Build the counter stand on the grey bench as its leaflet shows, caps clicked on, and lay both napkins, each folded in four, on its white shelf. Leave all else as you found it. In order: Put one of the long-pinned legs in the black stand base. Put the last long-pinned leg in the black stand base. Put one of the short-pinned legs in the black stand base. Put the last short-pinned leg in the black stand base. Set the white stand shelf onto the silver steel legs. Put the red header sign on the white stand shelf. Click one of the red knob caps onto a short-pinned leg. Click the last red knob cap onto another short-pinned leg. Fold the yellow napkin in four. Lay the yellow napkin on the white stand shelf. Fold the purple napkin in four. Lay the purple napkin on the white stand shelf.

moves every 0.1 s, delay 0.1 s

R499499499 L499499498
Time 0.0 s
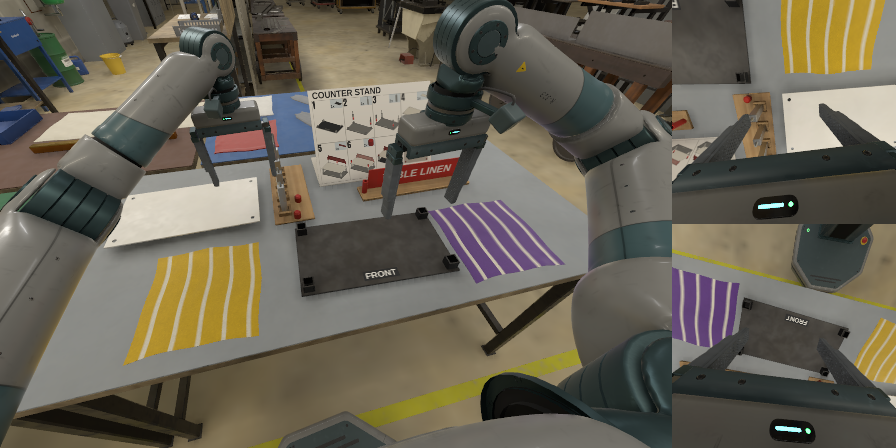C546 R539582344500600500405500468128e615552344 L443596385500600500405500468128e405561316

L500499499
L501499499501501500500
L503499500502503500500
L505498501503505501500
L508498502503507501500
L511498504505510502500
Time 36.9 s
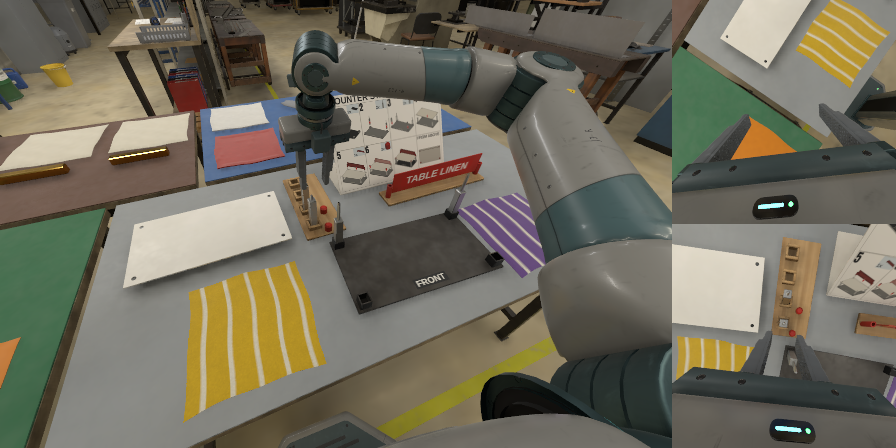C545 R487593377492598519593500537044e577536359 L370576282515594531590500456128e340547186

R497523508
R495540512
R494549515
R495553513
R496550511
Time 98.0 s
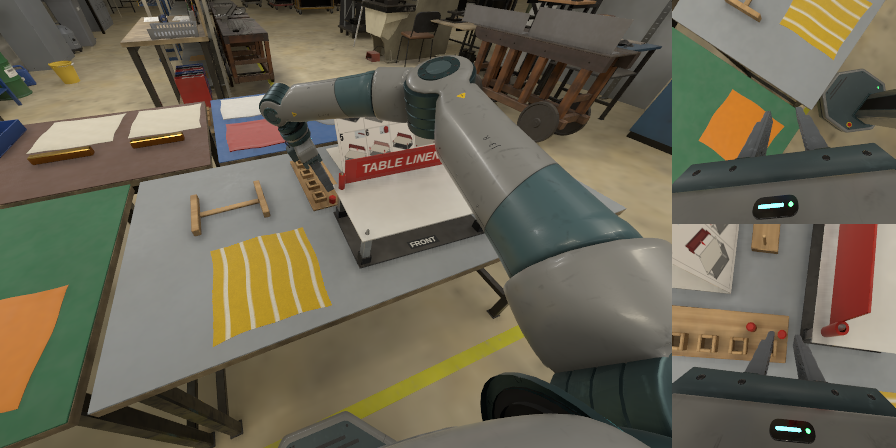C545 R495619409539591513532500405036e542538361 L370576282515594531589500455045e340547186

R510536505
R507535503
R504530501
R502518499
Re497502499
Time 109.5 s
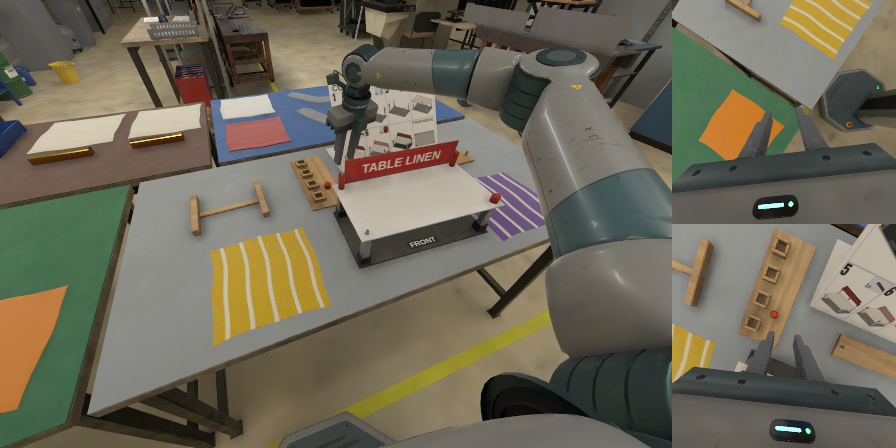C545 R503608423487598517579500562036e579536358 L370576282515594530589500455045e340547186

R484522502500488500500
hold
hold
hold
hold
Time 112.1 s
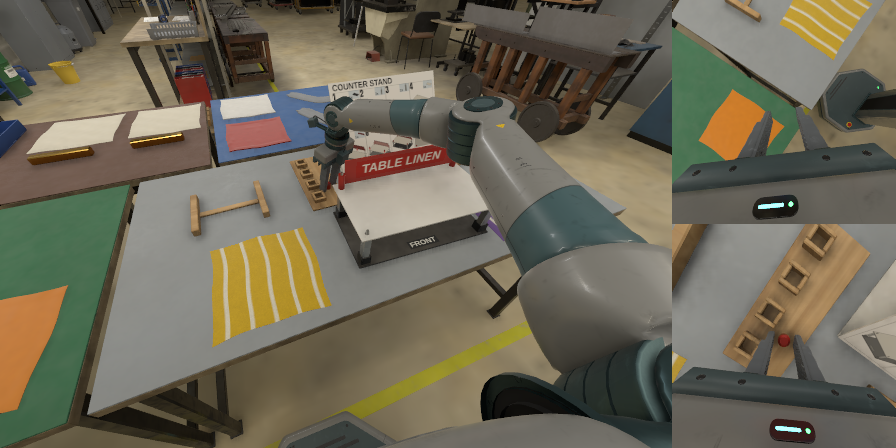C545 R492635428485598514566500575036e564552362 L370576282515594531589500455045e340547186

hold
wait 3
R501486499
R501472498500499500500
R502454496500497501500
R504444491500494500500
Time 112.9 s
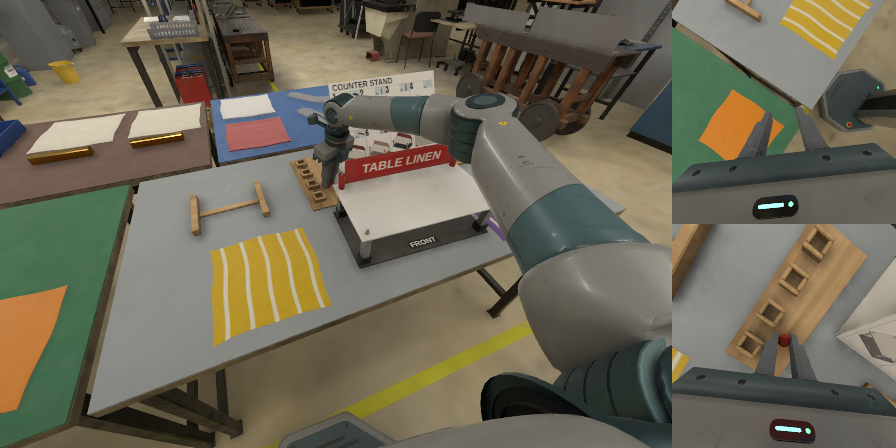C545 R492631428485598514566500575021e565550362 L370576282515594530589500455045e340547186

R506438485500490500500
R507438480499487500500
R508438478499485500500e514467494
R508439477499484500500
R509439474499483500500
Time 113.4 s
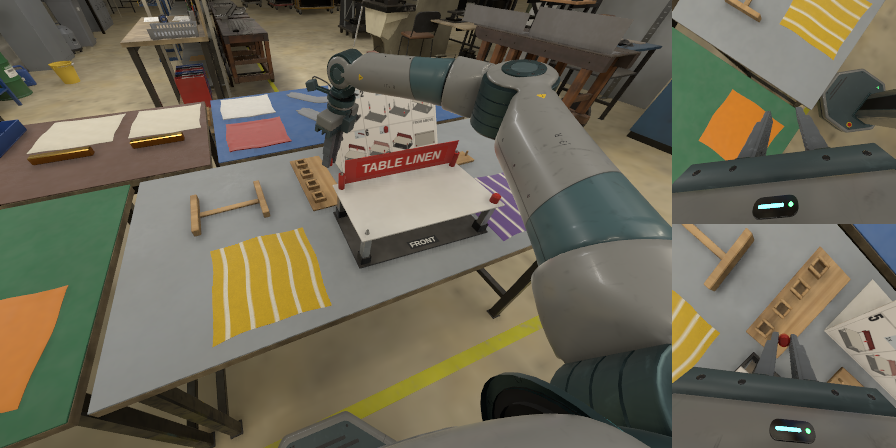C545 R494606422483598512554500584021e572537360 L370576282515594531589500455045e340547186

R511442470499483500500
R515446465499482500500
R519453460499481500500
R522464452499481500500
R526477447499481500500
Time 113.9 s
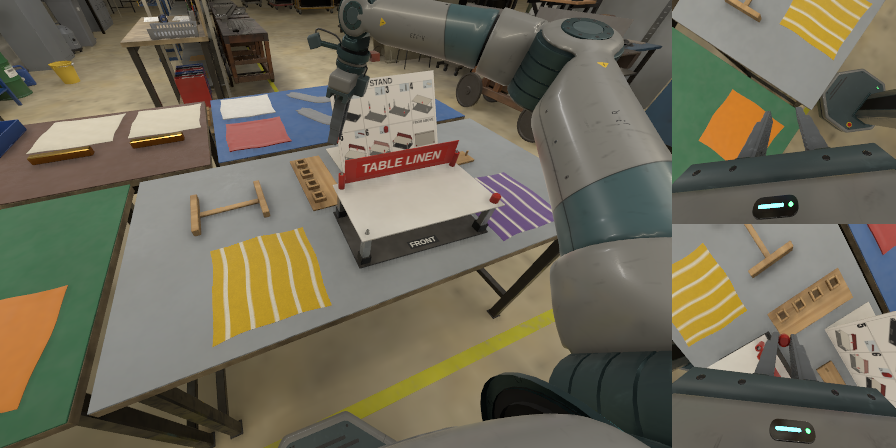C545 R499581409480598507530500595021e582525356 L370576282515594531589500455045e340547186

R529493443499482500500e542499485
R530506443499483500500e543505484
R529517443499483500500e542511484
R529525445499483500500e539516485
R528531447499483500500
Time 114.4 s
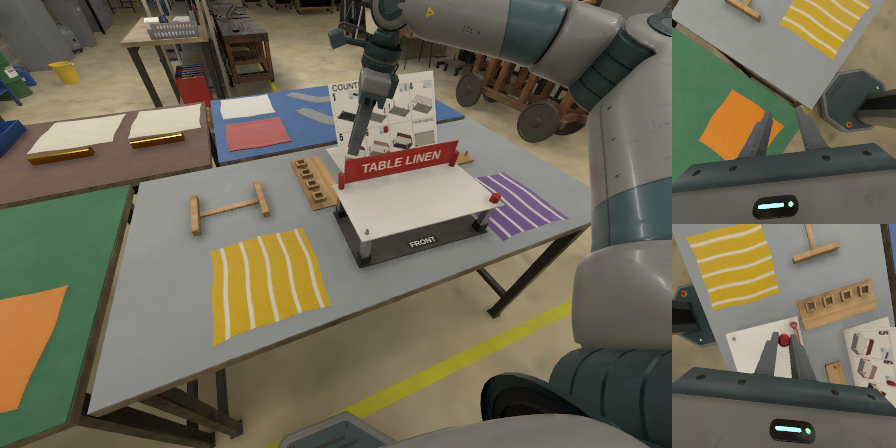C545 R512579383479598501501499600021e605526347 L370576282515594530589500455045e340547186

R526535449498483500500
R525539451498483500500
R524540453499484499500
R521536460499486500500
R517528467499489500500
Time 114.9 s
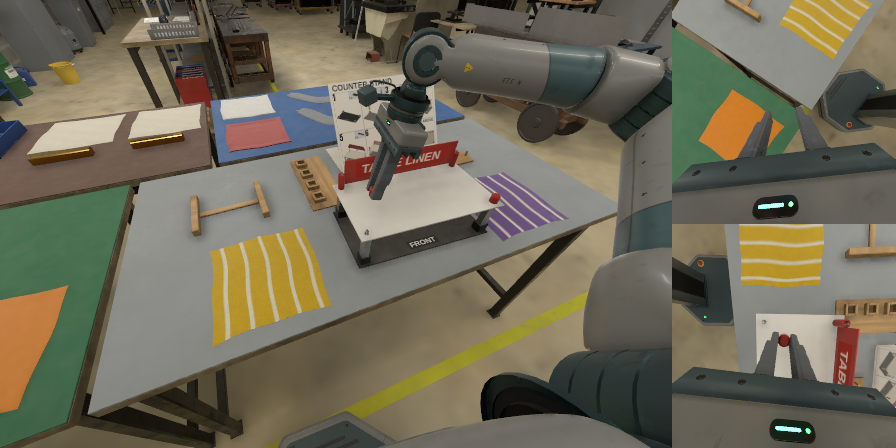C545 R522593364480598496478499598021e617534342 L370576282515594530589500455045e340547186

R510517480499493500500
R505508490
hold
hold
hold
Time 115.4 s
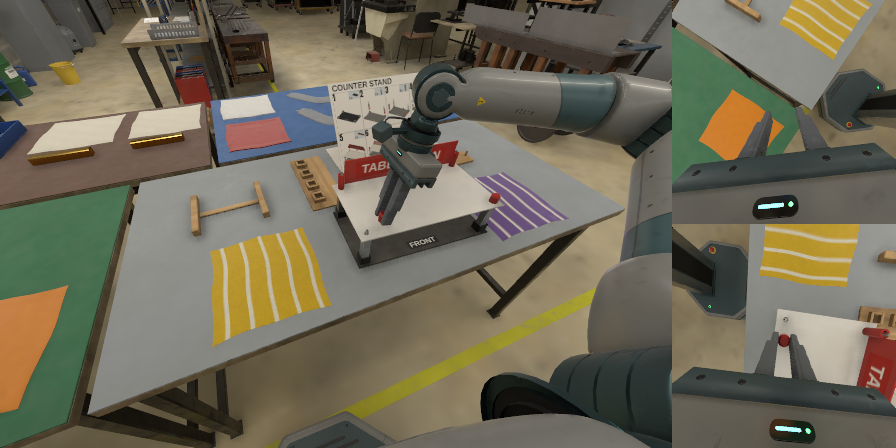C545 R526601355481598493468500595021e622539339 L370576282515594530589500455045e339547186

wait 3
R492501496e492495505
R483504493
R477509491
R477513491
R485515494
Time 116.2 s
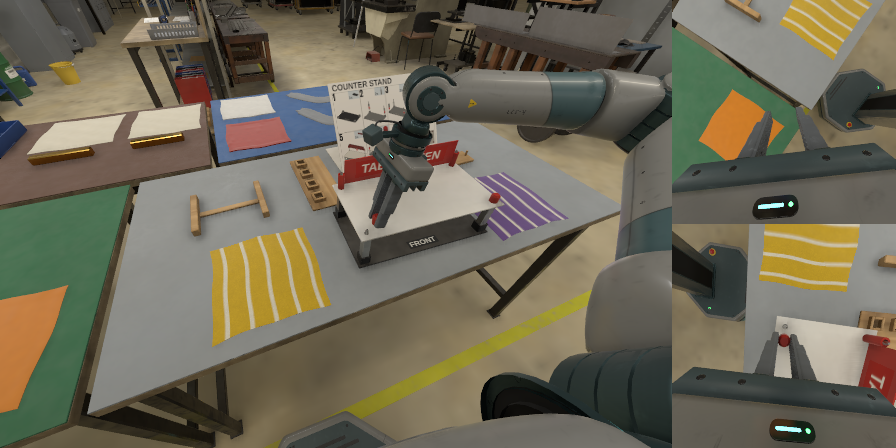C545 R521602354481598493468500595021e618537342 L370576282515594530589500455045e339547186

R493513497
R499508498
hold
hold
hold
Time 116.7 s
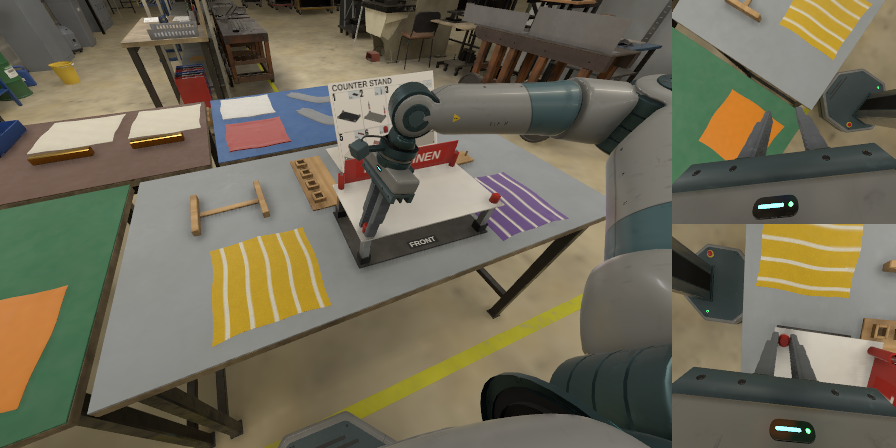C545 R517607352481598493468500595021e614539344 L370576282515594530589500455045e339547186

R501502499
R501505499
R501507499
R501507499
hold
hold
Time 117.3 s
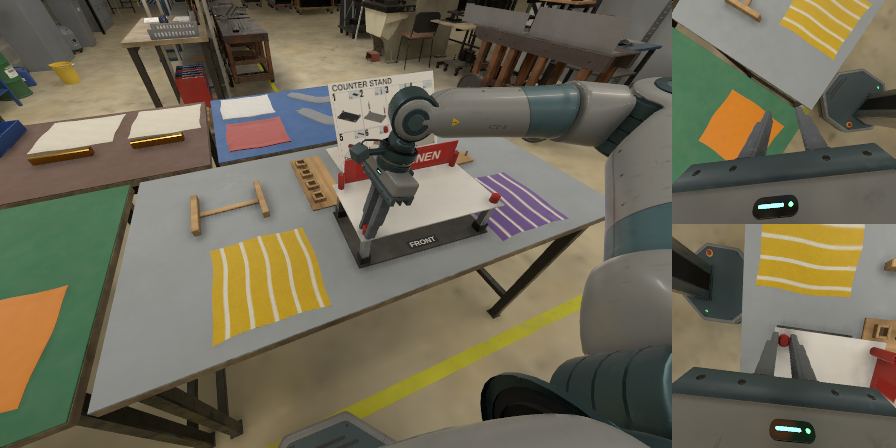C545 R517609352481598493468500595021e615540344 L370576282515594531589500455045e339547186

hold
R501501499
R501498499
R501497499
hold
hold
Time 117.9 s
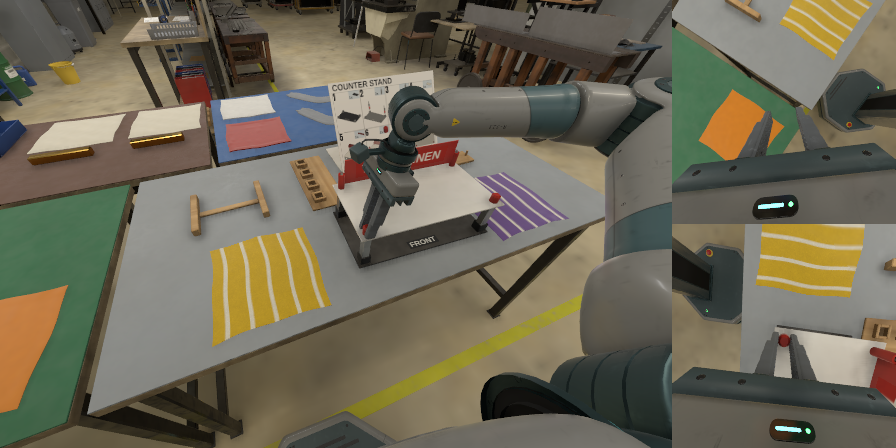C545 R517609352481598493468500595021e615540344 L370576282515594530589500455045e339547186

R500498499500500500516
hold
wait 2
R501497499
hold
hold
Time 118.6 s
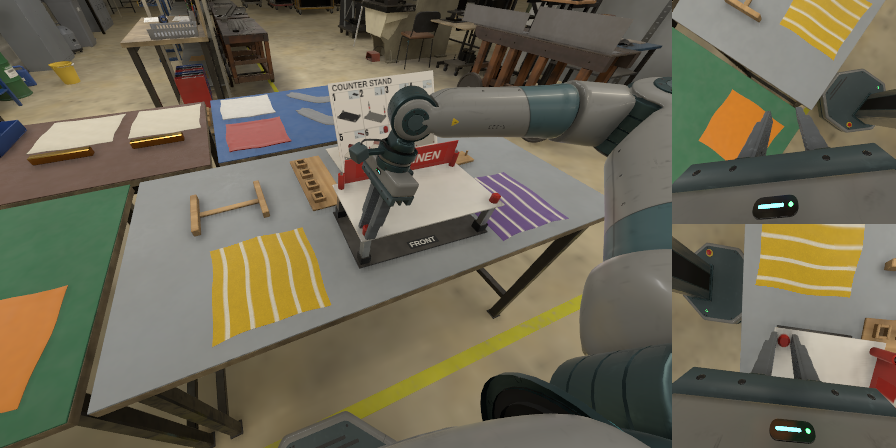C545 R517608352481598493468500595036e614540344 L370576282515594530589500455045e339547186

R501500499
hold
hold
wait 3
R501492499 L507502510499498500497
R500484499500501500506 L513505522498495501500
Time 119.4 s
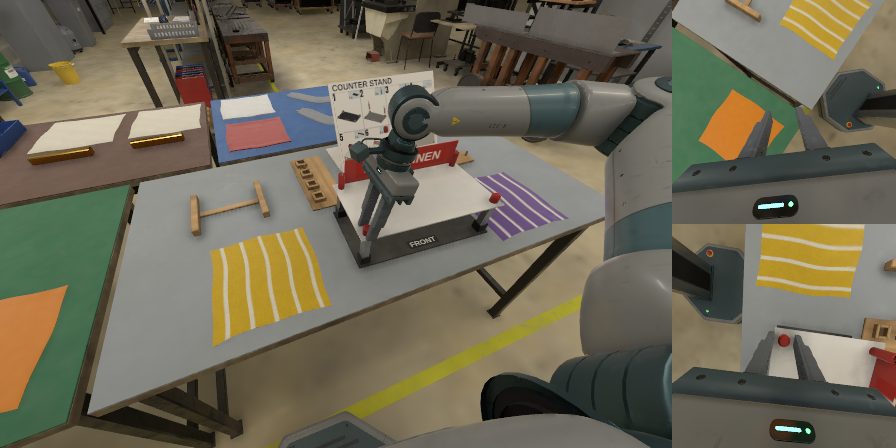C545 R517608352481598493468500595037e614540344 L370576282515594530589500455045e339547186

R496475496500505500500 L522510537497492501500
R489472492500509499500e489480504 L528513546496490501500
R481478484500516498500e479479509 L532516549495489501500
R474488479500521497500e469480514 L534517549495489502500
R470498476499524497500e463482516 L536518548495489502500
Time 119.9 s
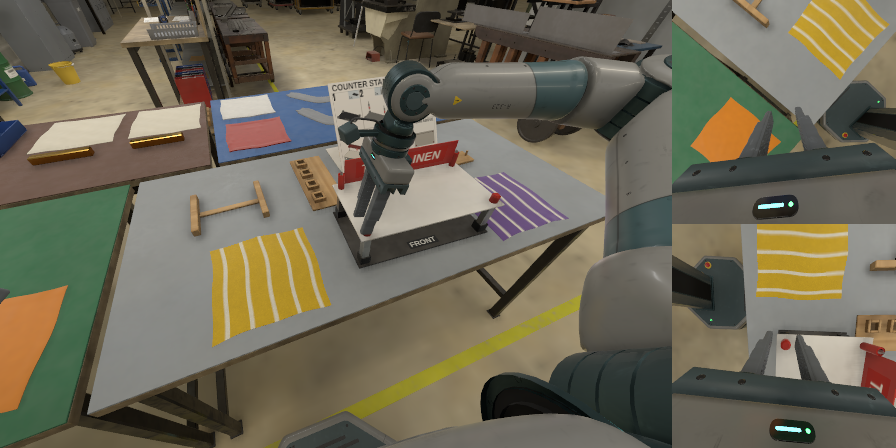C545 R513599349482598496481501598043e611534345 L380582300510596526595499467042e335550210

R469502476499525497500e459484517 L538518547496488501500
R469504475499526497500 L539519546496488501500
R470505476499526497500 L539519545496488501500
R470506475499526497500 L540520544496489501500
R470507476499526497500 L541521543496489500500e527507569
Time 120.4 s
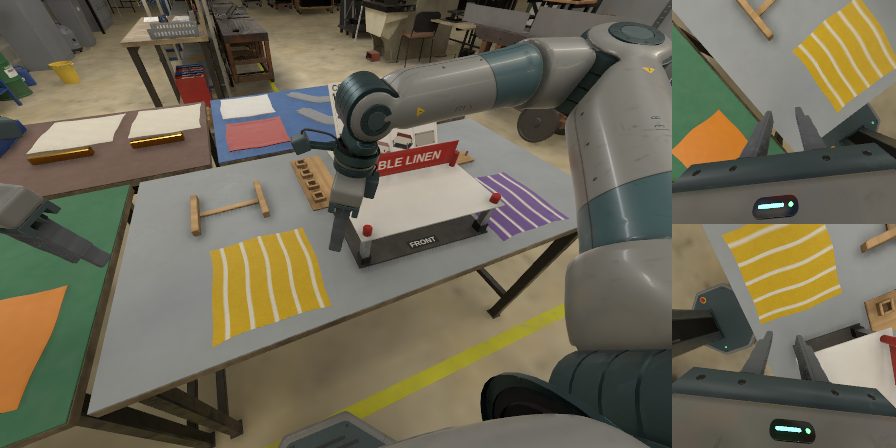C545 R499600338487599501520502598043e593526352 L396591320505598520599498485042e339554245

R470508476499526497500 L542522541496489500500e530507565
R471509476498526497500 L543522540496488500500e532505561
R472510476498525498500 L544522539496488500500e533497556
R472511477498525498500 L545522539496489500500e537496555
R473513477499525498500 L545522538496489500500e540500553
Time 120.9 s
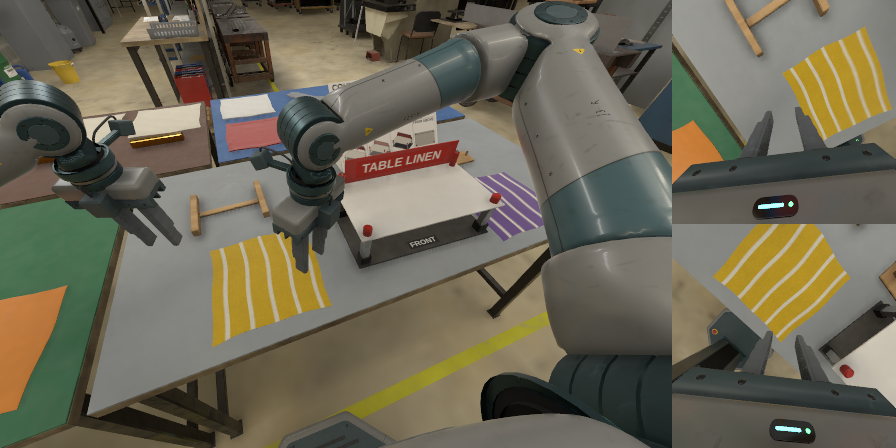C545 R486605328493600503556502583043e570522357 L415601339501599512600498503042e352557273

R473515478498526497500 L545524538496489500500
R474517478498526497500 L545524537496489500500
R475518479498526498500 L546524537496489500500
R476521479498525498500e457507498 L547524536496489500500
R478521481498524499500e463510498 L546524535496489499500
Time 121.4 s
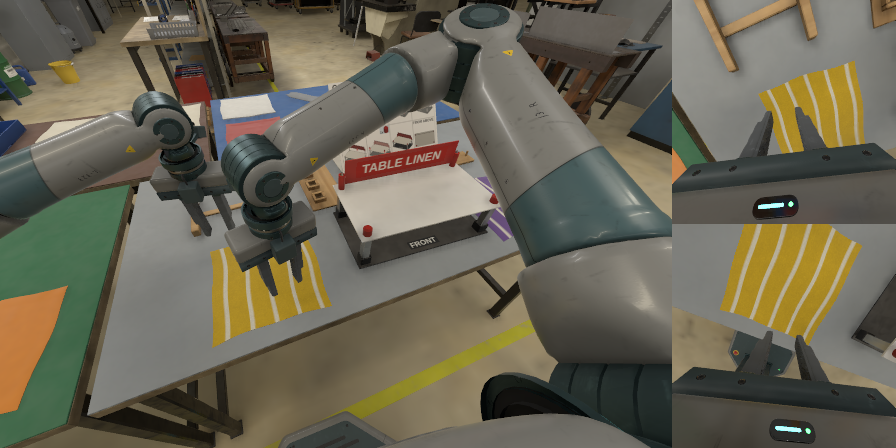C545 R474612318498600502584500555043e548523358 L434612356500600505598500520042e370559295

R482520484498520499500 L540521530497490499500
R487516488499515499500 L531516524498492500500
R493509493499509500500 L519509514499495500500
R497503496 L509504506
hold
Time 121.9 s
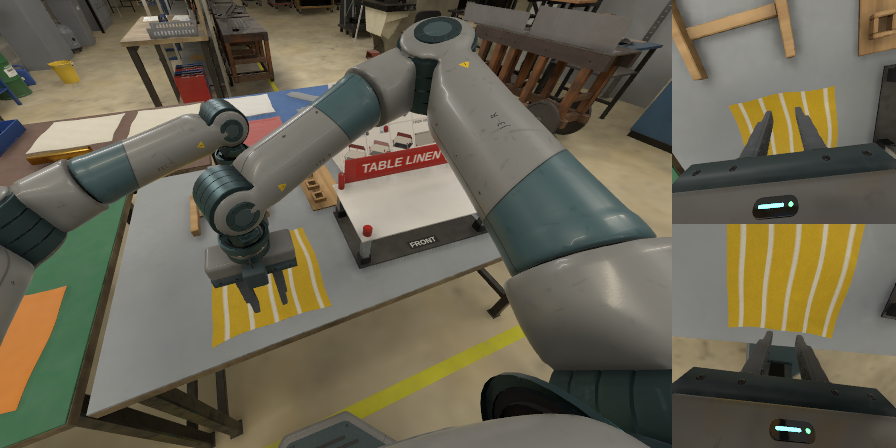C546 R467619313500600500595500532043e535526356 L448619367500600499595501532042e388562308

hold
hold
hold
hold
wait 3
R500508501 L499507500
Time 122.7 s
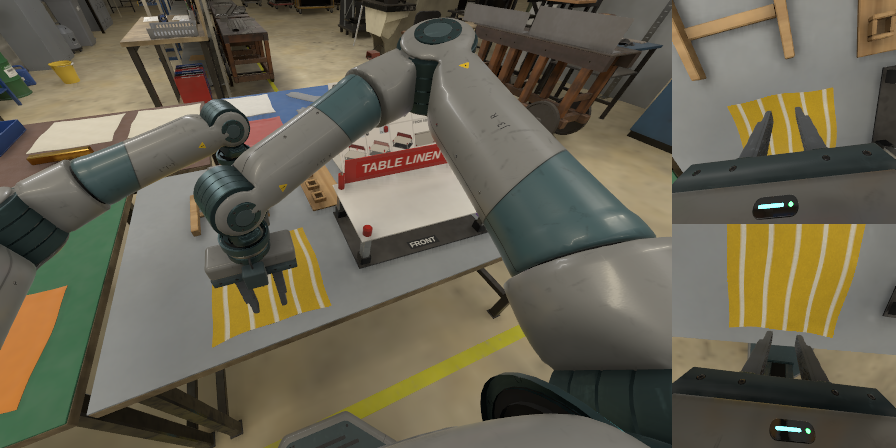C545 R467619313500600500595500532043e535526357 L449620367500600500595500532042e389563308

R499518503500499500500 L498517500
R498530505 L497530501500499500500
R496536507 L496537502
R497536506500499500500 L496536502
R498531504e495521502 L497530501501499500500
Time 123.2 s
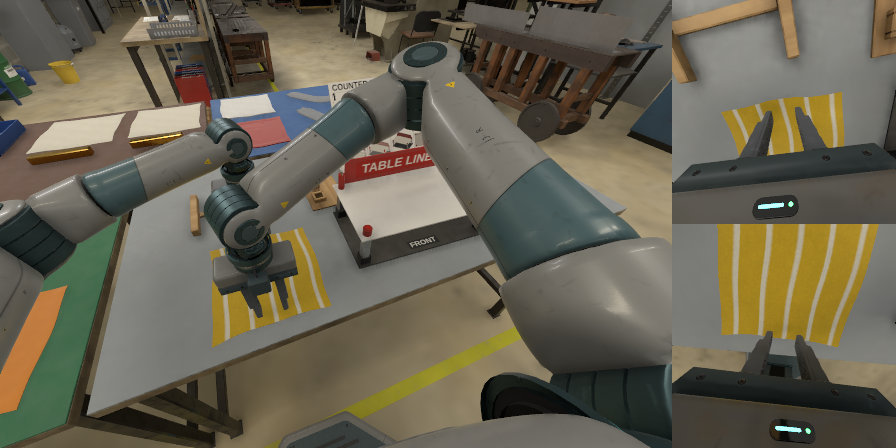C546 R466630315500600499595500533043e534533358 L447630368500600499594500533042e388567308

R499522501501499500500e495514501 L498521500
R500514500 L500514499
R500507499 L500507499
hold
L501505499499500500500
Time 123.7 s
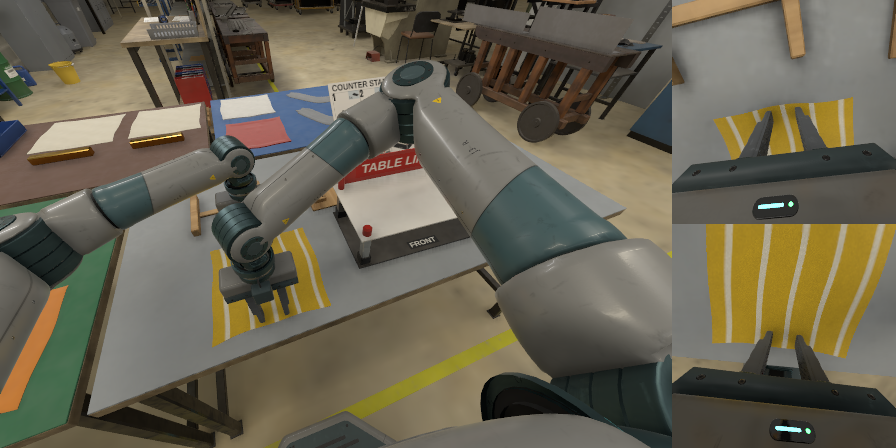C545 R465637316500600500594500534042e532539359 L446637369500600501594500534042e388572307

hold
hold
R501503500 L500503499
R501502500500500500490 L500502499500500500490
L500503499500500500490
